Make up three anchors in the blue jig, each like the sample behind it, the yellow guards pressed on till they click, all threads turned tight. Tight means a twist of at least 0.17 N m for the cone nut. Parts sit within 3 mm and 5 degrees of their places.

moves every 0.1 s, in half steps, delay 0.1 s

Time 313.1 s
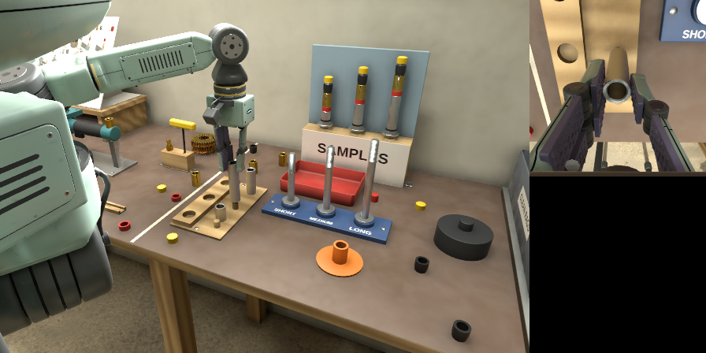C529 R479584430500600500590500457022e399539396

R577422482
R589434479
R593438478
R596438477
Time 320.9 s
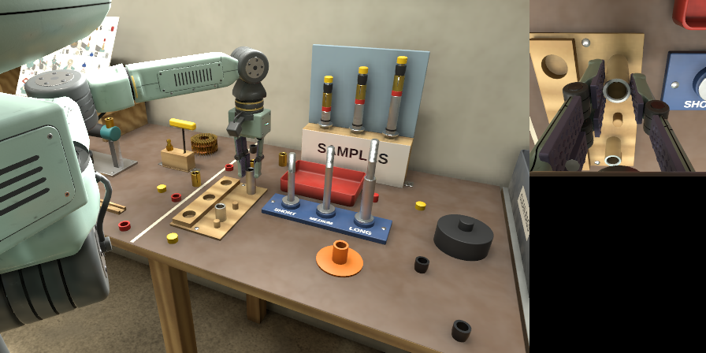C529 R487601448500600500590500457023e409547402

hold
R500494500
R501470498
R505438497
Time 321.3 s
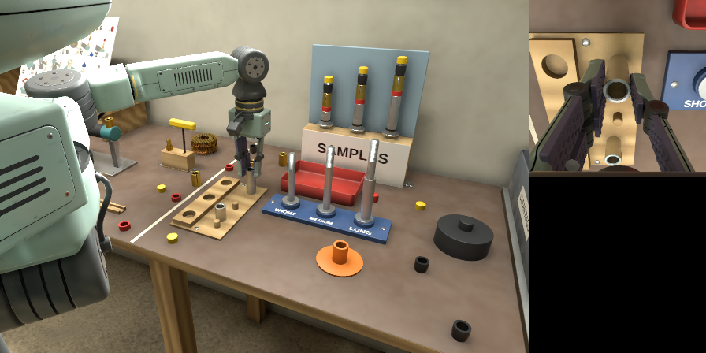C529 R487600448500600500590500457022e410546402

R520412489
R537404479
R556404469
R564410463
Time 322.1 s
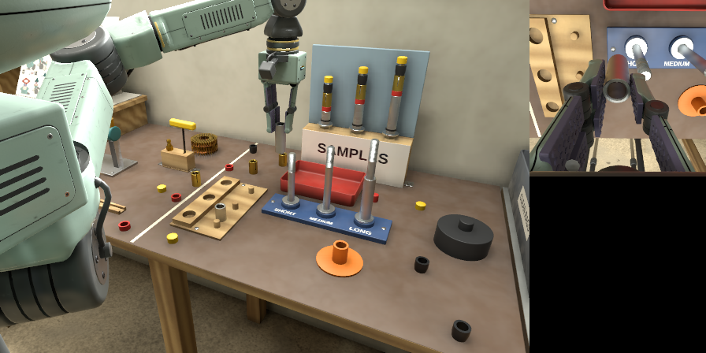C529 R508565435500600500590500457022e428528401

R587448448e577466493
R588460447e576476492
R577474453
R560484464
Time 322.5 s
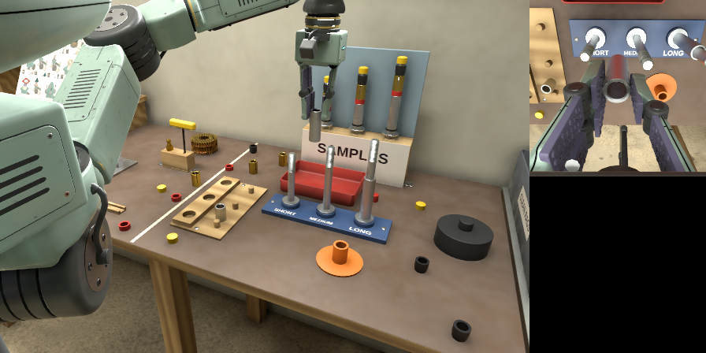C529 R525557425499600500590501457022e443522400

R533494481
hold
hold
hold
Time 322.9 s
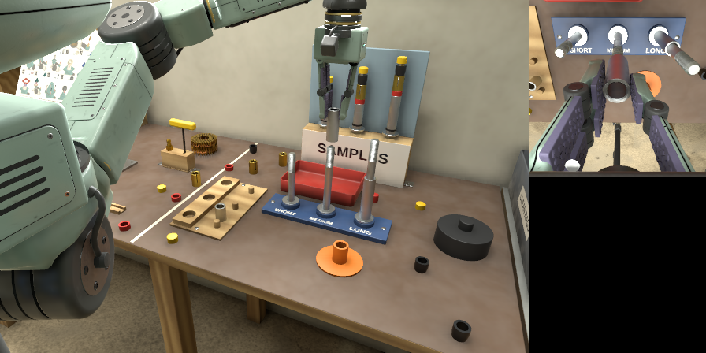C529 R530556423500600500591500458022e447522399

R500514500
R500528500
R500540500
R500546500
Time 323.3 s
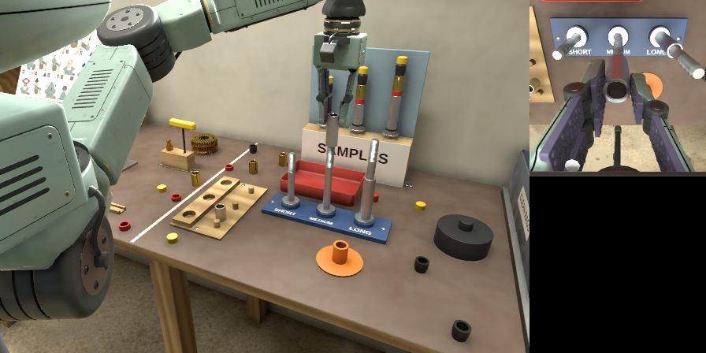C529 R530561423500600500590500457022e446524400

R500564500
R500580500
R500594500
R500596500
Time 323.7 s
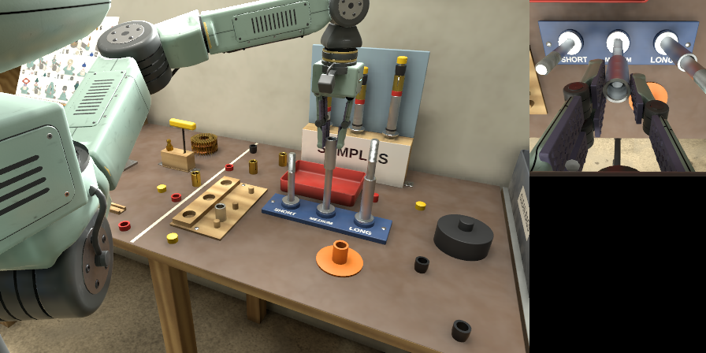C529 R530576423500600500590500457022e443531403

R500592500
R500584500
R500566500
R500544500
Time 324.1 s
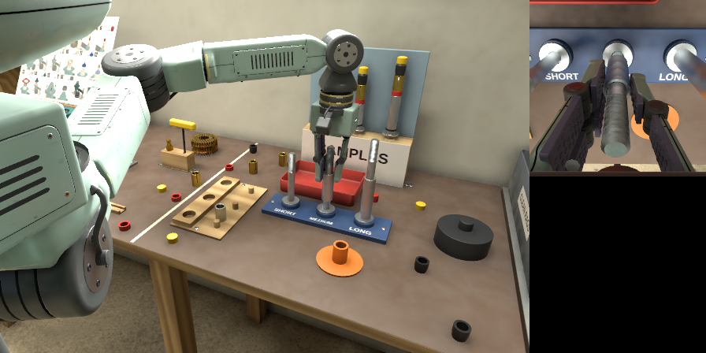C529 R530594422500600500590500457022e441539406

R500520500
hold
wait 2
R500500500500500500520
hold
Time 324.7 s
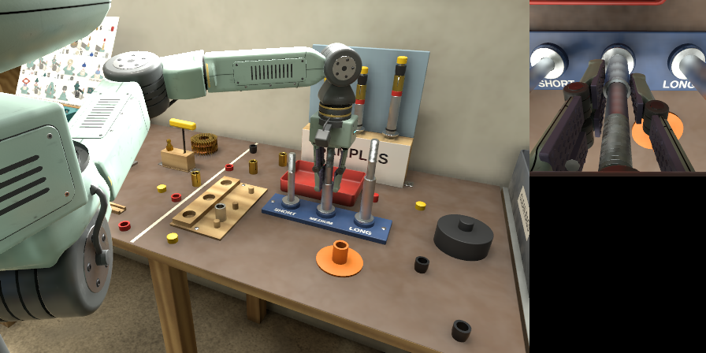C529 R530596423500600500591500457022e441540406

hold
hold
hold
hold
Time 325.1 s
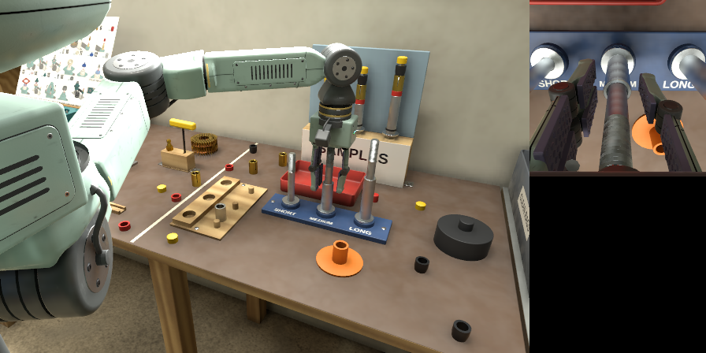C529 R530596423500600500591500458042e441540406

R498500496
R490492475
R475484455
R454480447
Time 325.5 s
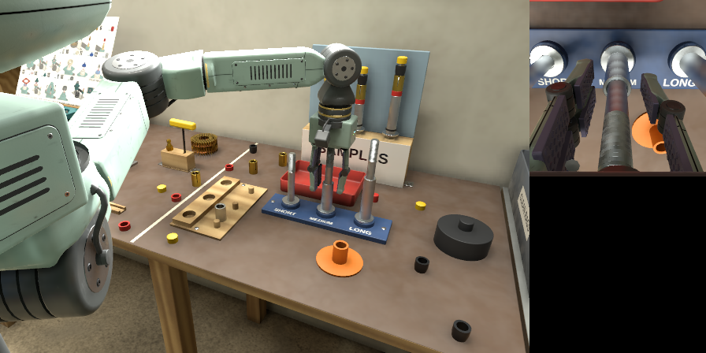C529 R528596419500600500590500457042e438539406

R430484453e425480488
R412494477e410488485
R399504497e399498482
R396510513
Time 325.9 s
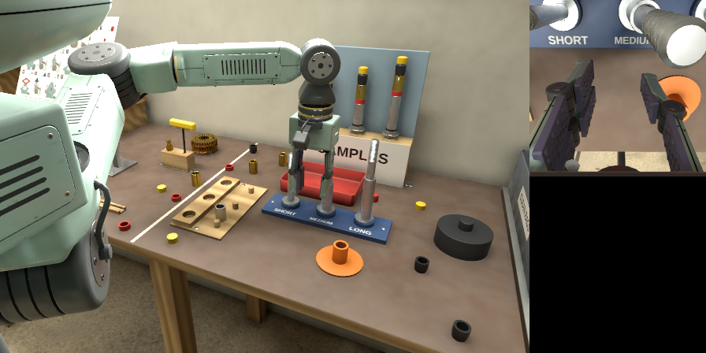C529 R514593412500600501591500458042e421537403

R393512516
R396510519
R394510519
R396512519
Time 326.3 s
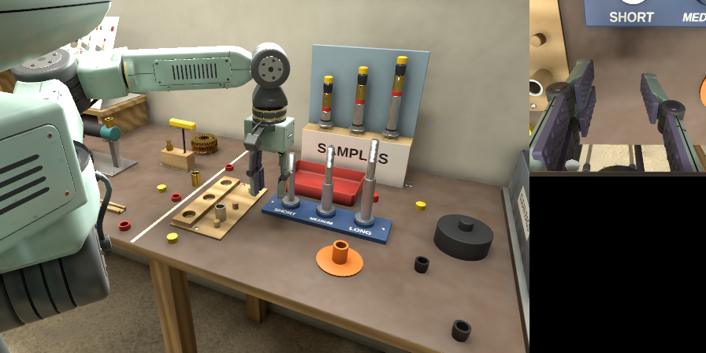C529 R493595415500600501591500457042e401539397

R401512517
R416508515
R440506511
R468504507
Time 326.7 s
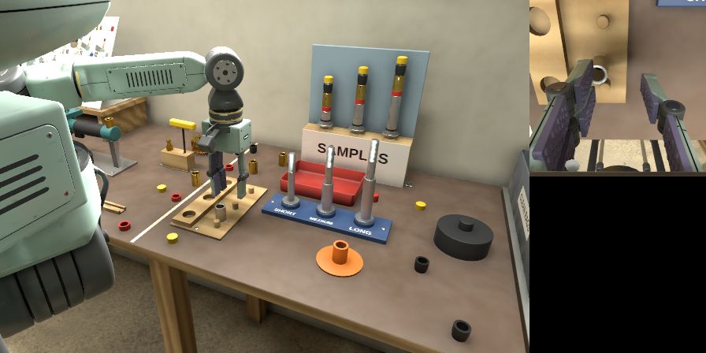C529 R474597418500600500591500457042e387542389

hold
R500500500
hold
R500504500
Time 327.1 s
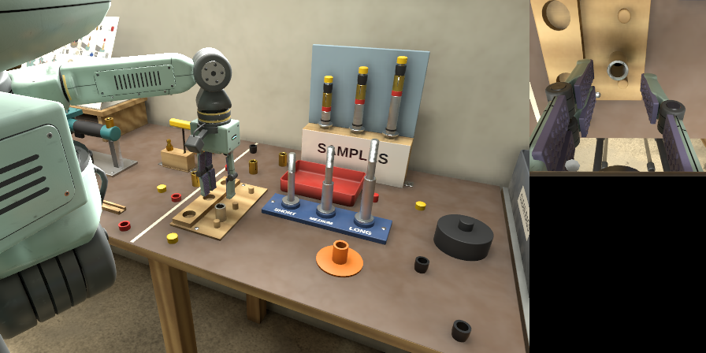C529 R471598419500600500590500457042e386542388

R500526500
R498548499498500499500
R498556499
R498546499
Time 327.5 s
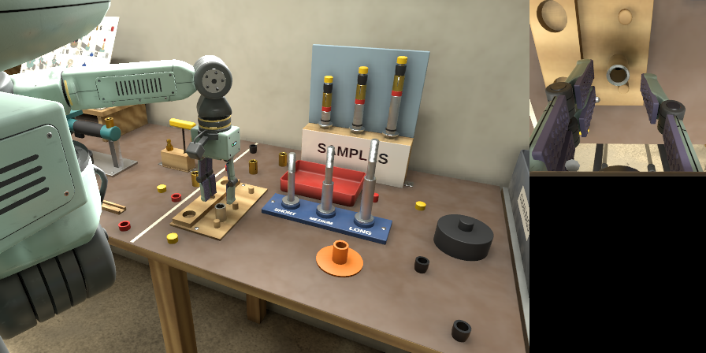C529 R471604419500600500591500457042e386546389

R501528498
hold
hold
hold
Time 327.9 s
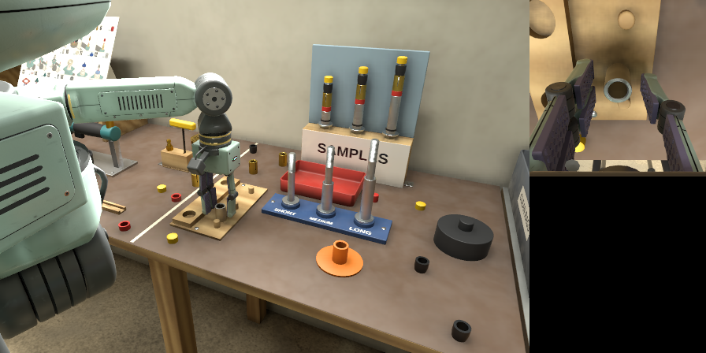C529 R471609419500600500591500458042e386548389

hold
R500500500500500500460
R500500500500500500460
R500500500500500500460
R500500500500500500461
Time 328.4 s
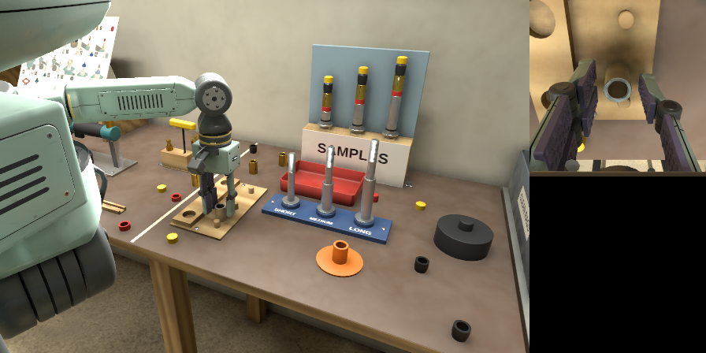C529 R471609419500600500591500458031e386548389

hold
hold
hold
hold
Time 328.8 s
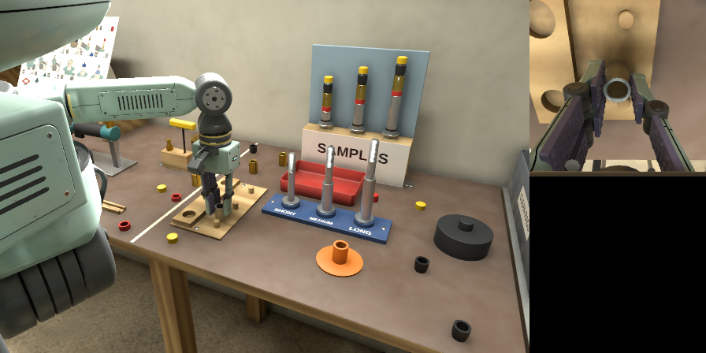C529 R471609419500600500591500458022e386548389

R500494500
R500468500
R503440503
R520418507
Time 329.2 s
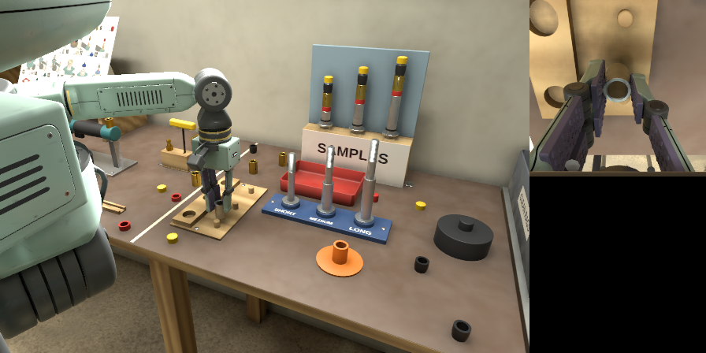C529 R471603419500600500591500458022e386545389

R541412514
R567416521
R583428527
R591436529
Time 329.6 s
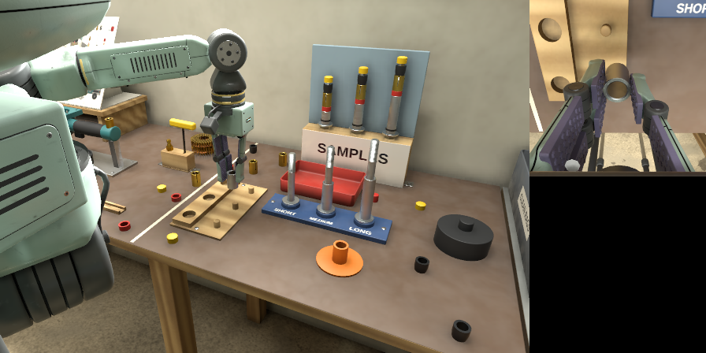C529 R483586423500600499591500457022e398537394

R593440530
R593440530
R590448530
R580460527
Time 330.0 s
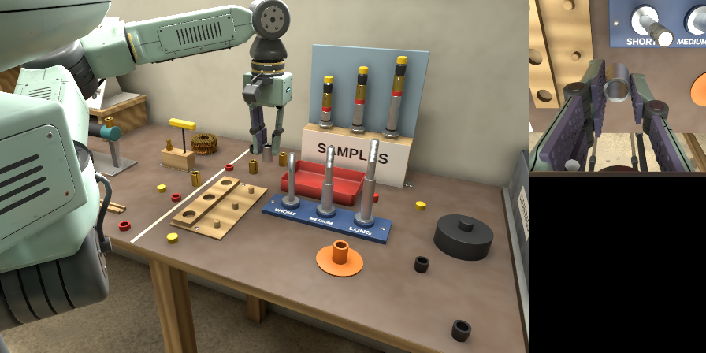C529 R502574429500600499591500458022e418531400

R562476520503500500500
R533488510
hold
hold
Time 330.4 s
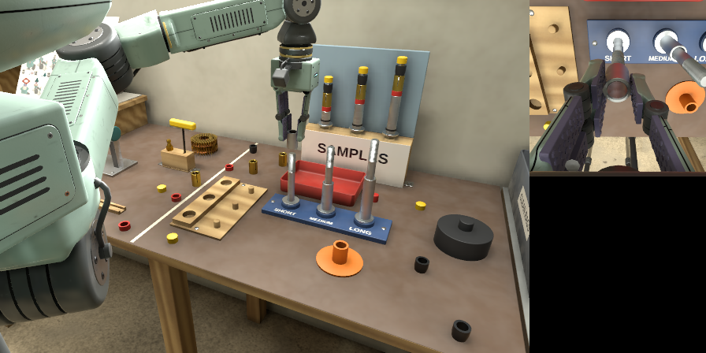C529 R510571432500600500591500457022e428529402

hold
R500516500
R500532500
R500546500
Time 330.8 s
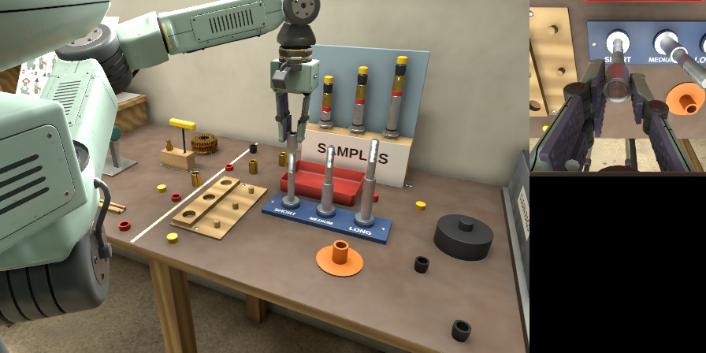C529 R510573431500600500590500457022e427529402

R502552501
R500570500e491526508
R500588500
R500596500
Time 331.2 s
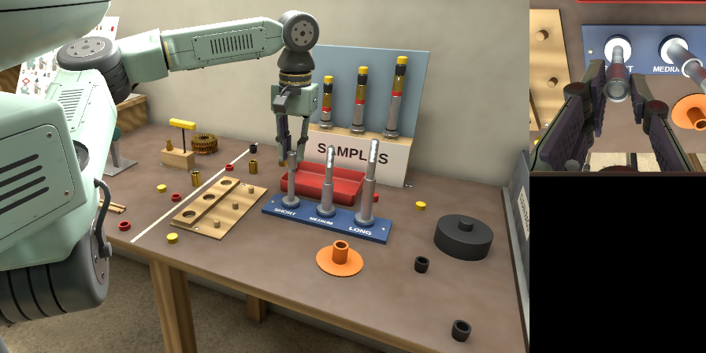C529 R510588432500600500591500458022e425536404

R500592500
R500574500
R500548500
R500524500
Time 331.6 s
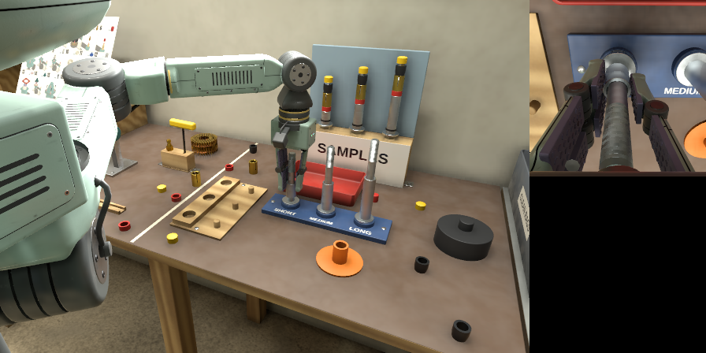C529 R511603432500600500590500457022e424543406

hold
hold
R500502500500500500520
hold
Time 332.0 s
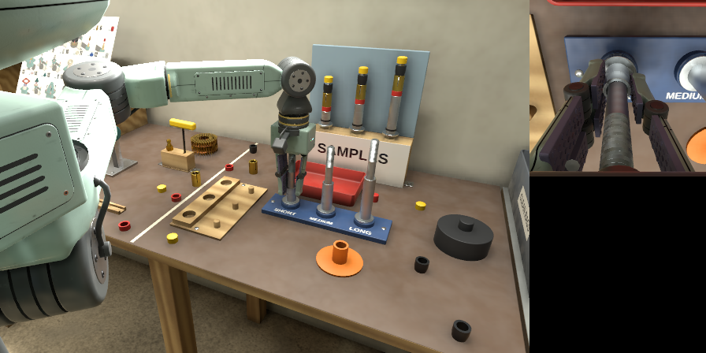C529 R510604432500600500591500457023e424544406

R500502500
hold
hold
hold
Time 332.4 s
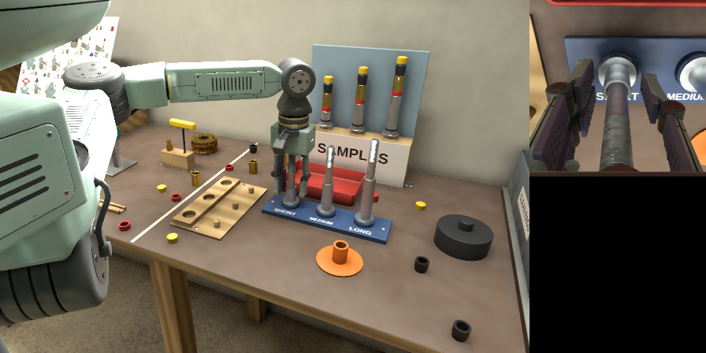C529 R510604432500600500591500457042e424544406

R493494486
R482486460
R462476446
R444468449
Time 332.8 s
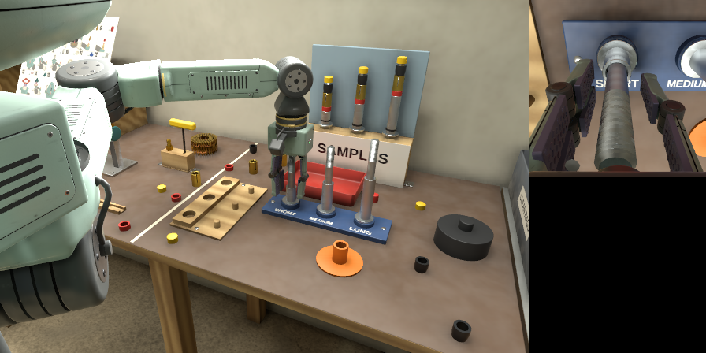C529 R507602425500600501591500457042e419542404

R424472474
R407484507
R396496532
R392500539
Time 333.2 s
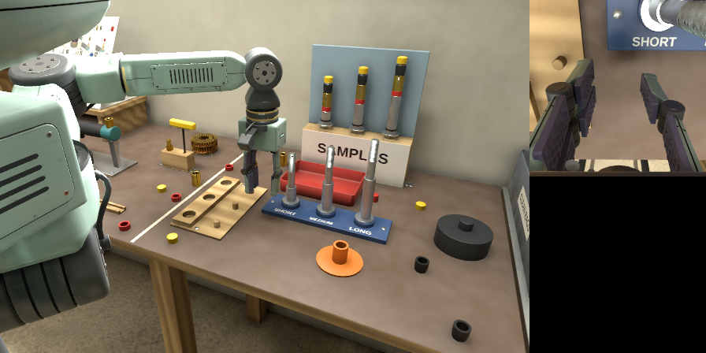C529 R489598424501600501591500457042e402541398

R394500540
R395500539499500502500
R392502539
R395502539
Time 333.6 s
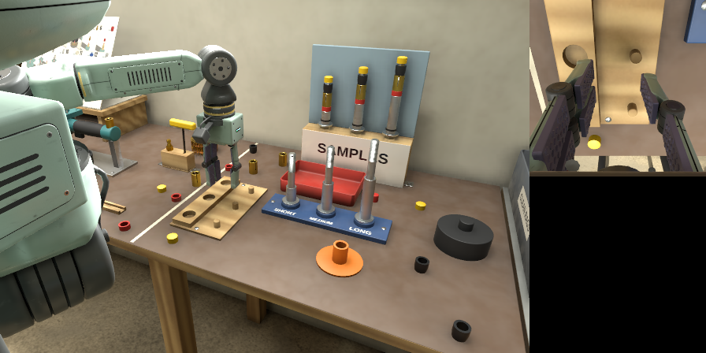C529 R467598433500600500591500458042e388543390

R394508540
R398518539
R406530535
R428534525
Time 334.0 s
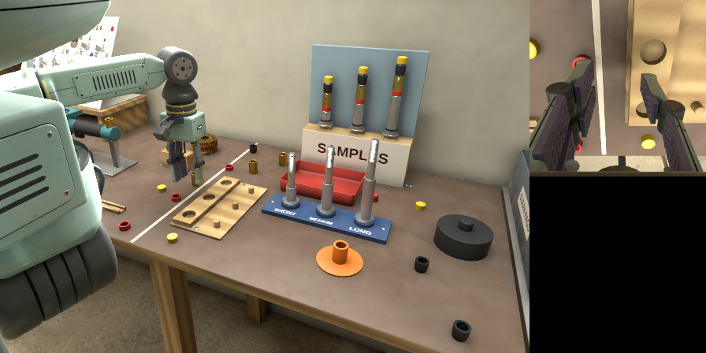C529 R446602440500600500591500458042e378547382

R458526514
R481516507
hold
hold
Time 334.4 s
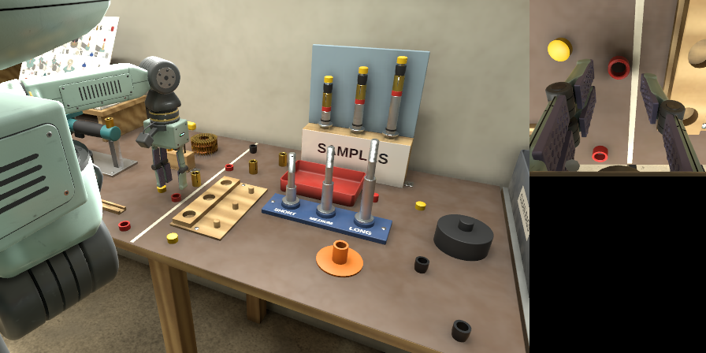C529 R440605442500600500591500458042e375549380

hold
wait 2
R503498500
hold
hold
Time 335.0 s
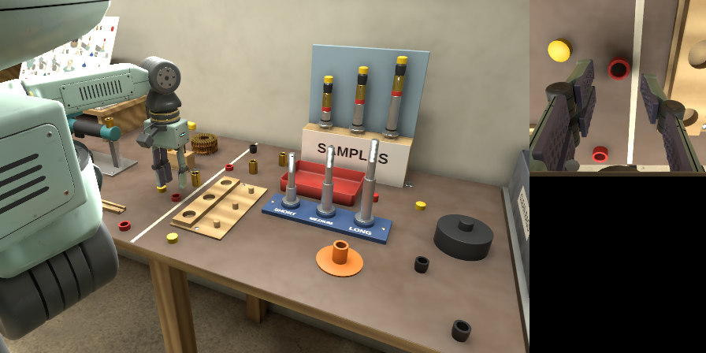C529 R441605442500600500591500458042e376548380

hold
R500522500
R500544500
R500552500
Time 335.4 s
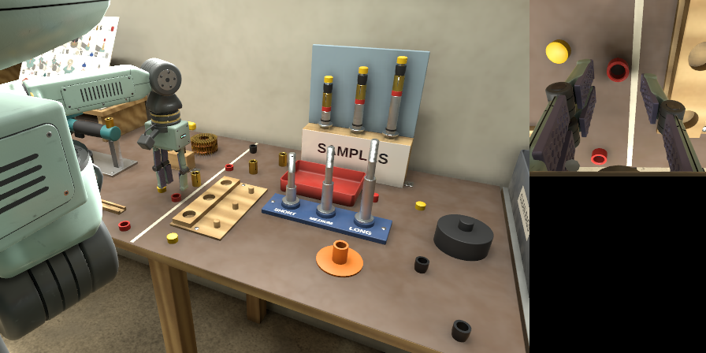C529 R441609442500600500591500458042e375550380

R500540500
R500524500
hold
hold
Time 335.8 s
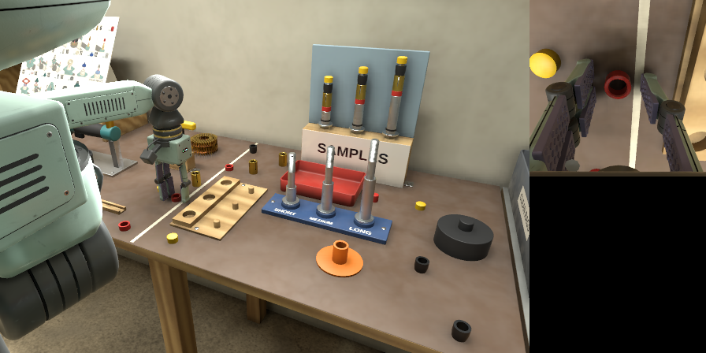C529 R441615442500600500591500458042e375553381

hold
R500500500500500500477
hold
hold
hold
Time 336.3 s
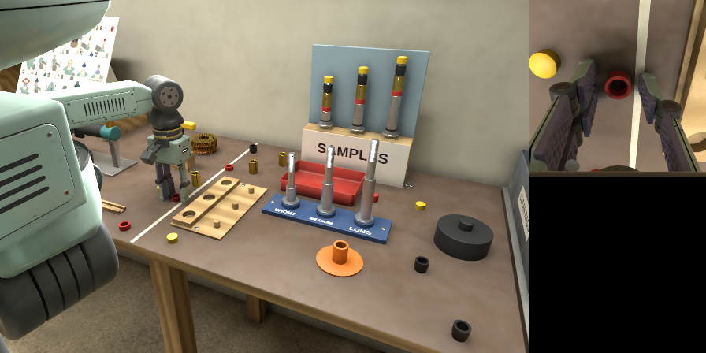C529 R441615442500600500591500458035e375553380

hold
hold
R503482500
R506452500
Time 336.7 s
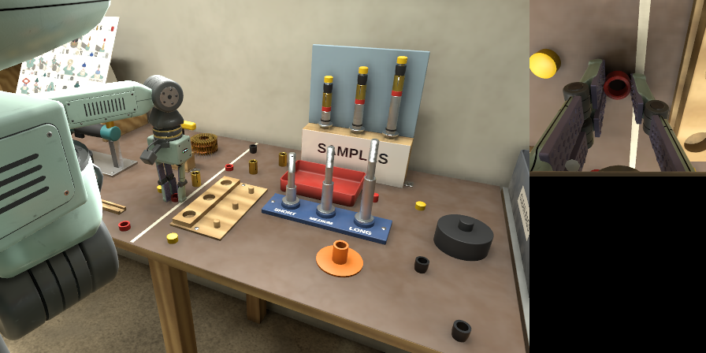C529 R441615442500600500591500458022e375553380

R521426497
R546416492
R573422489
R593434488
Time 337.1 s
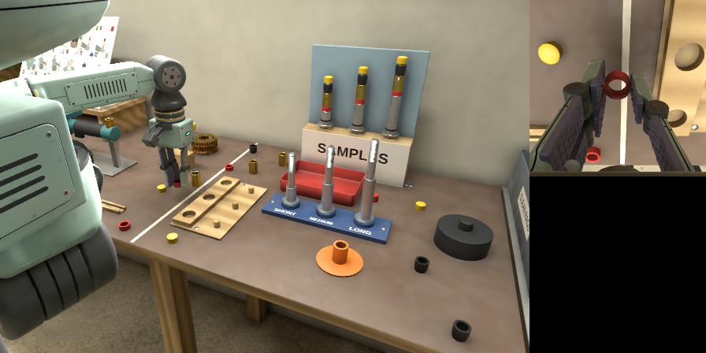C529 R445602442500600500591500458022e378547382

R601448484
R604456484
R608456482
R607458484
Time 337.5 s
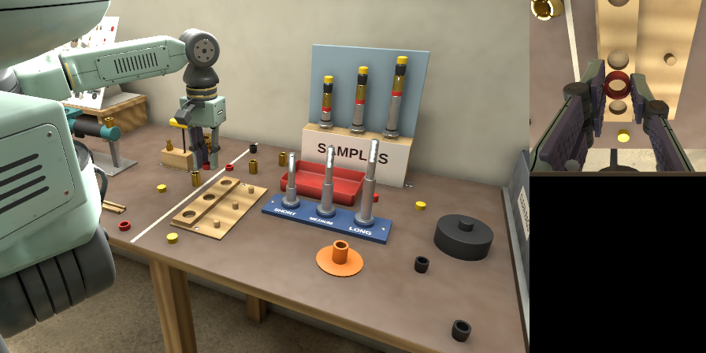C529 R468589438500600500591500458022e394538392

R607460484
R607460484
R607462484e587470525
R608464482
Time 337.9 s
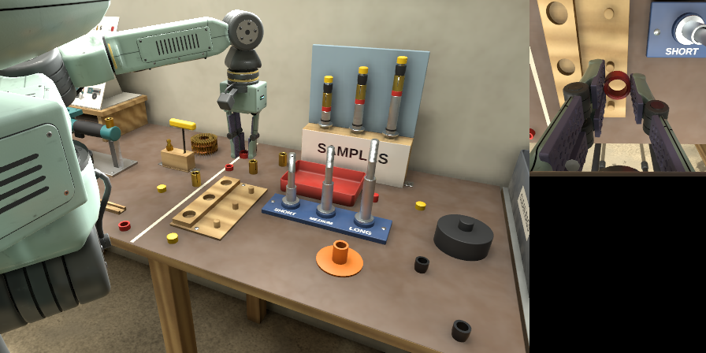C529 R490581435500600500591500458022e411532399

R598470484
R583478487
R553490493
R525496495
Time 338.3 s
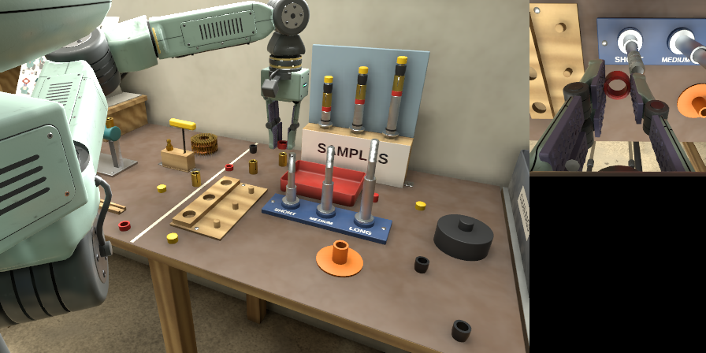C529 R509575432500600500591500457022e426529402

hold
hold
hold
hold
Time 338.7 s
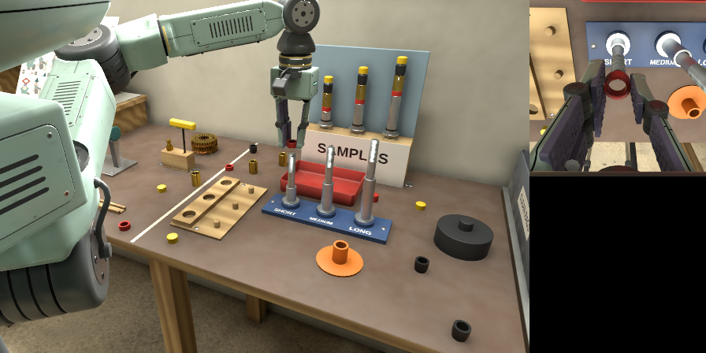C529 R510575432500600500591500458022e427529402

R502514501
R502528501
R502534501
R500536500
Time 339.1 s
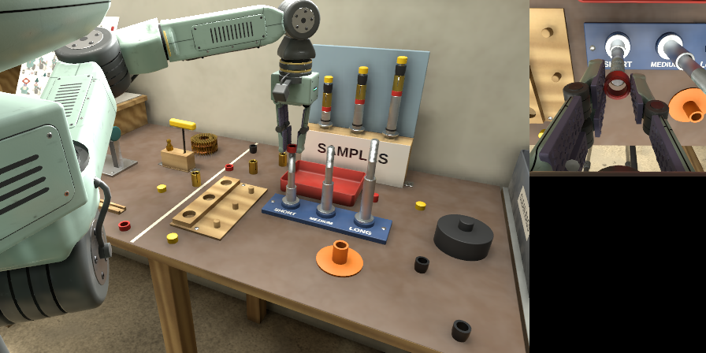C529 R511579432500600500591500458022e426532402

R500548500
R500564500
R500572500
R500568500
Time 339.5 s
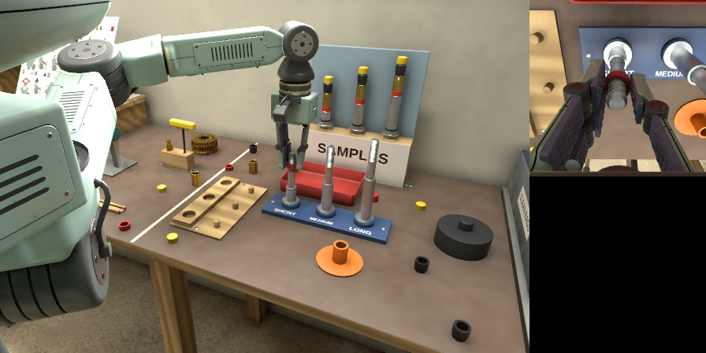C529 R511591432500600500591500458022e425537404

R500554500
R500538500
R500520500
hold
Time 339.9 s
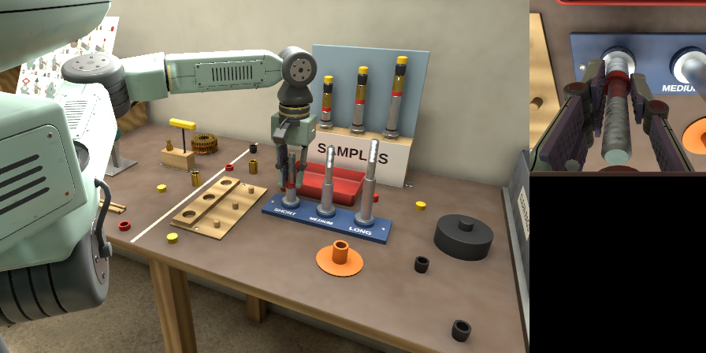C529 R511600432500600500591500458022e424541405

hold
R500502500500500500520
hold
R500502500
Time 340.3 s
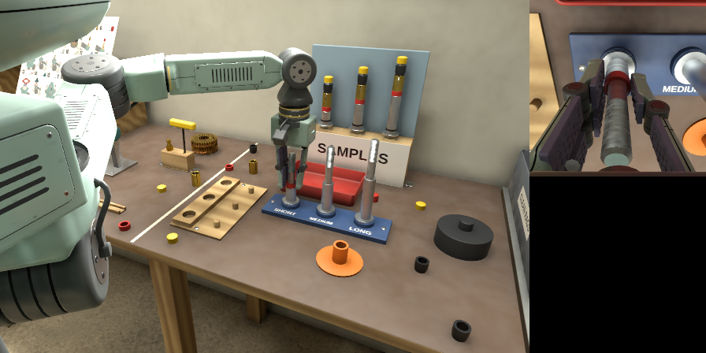C529 R511600432500600500591500458029e424541405

hold
hold
hold
R508494515
